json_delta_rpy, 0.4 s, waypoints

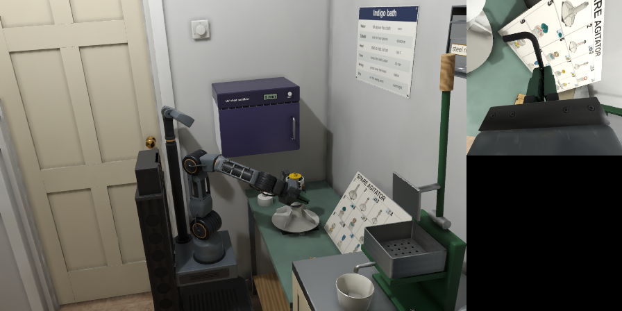R 471 -213 206, 87 -6 -49, 46 -28 84, 6. Base. Camera 8 -1577 963, 12 93 -36, 99 -15 -6

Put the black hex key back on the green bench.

{"arm": {"position": {"x": -28.9, "y": -27.6, "z": -77.0}, "rotation": {"roll": 10.4, "pitch": 23.6, "yaw": -2.7}, "grip": 0.00}}
